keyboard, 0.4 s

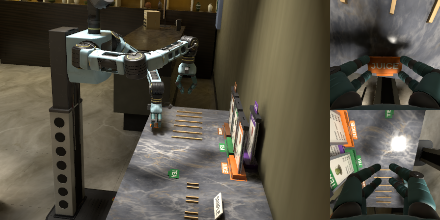R 125 459 1578, 1 100 -1, -100 1 10, 16, tips 18 -16 131, 19 16 131, -19 16 131, -19 -16 131. L -16 745 1821, 0 100 0, 8 0 -100, 57, tips 19 36 119, 19 -37 119, -19 -37 119, -19 36 119. Base. Camera 782, 2 34 94, 100 -5 0

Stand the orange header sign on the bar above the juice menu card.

R> d1 f1 s1 L> d1 x15 B 39 -47 -0.1
